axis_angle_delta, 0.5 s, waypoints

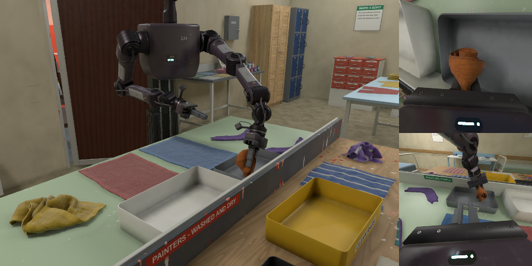R 403 -1 198, 83 49 -27, 54 -83 13, 12. L 695 42 65, 24 -40 -89, -33 82 -46, 14. Base. Camera 1564 -671 562, -83 46 -31, 49 87 0

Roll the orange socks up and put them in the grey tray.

right position: 0.0 0.1 0.0
left position: -1.4 3.4 -2.8; rotation: -0.92 -0.25 0.29 0.2; gripper: 1.0
